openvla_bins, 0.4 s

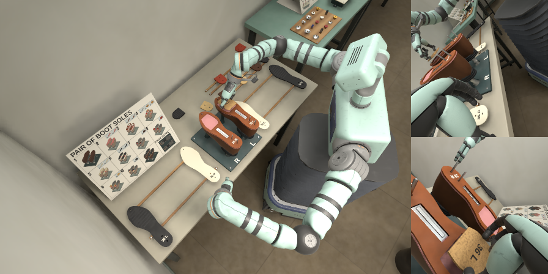R 99 -153 1180, 0 45 89, -64 69 -35, 33, tips 13 8 93, 13 70 92, 6 38 53. L 85 226 1040, 0 47 88, -22 86 -46, 63, tips 13 -1 105, 18 -77 105, 3 -77 105. Base. Camera 1158, -1 -47 -88

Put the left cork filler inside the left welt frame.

128 127 129 128 128 128 58 128 128 128 128 128 128 128 128 128 128 128 128 128 128 128 201 128 128 128 128 128 128 128 128 128 128 128 128
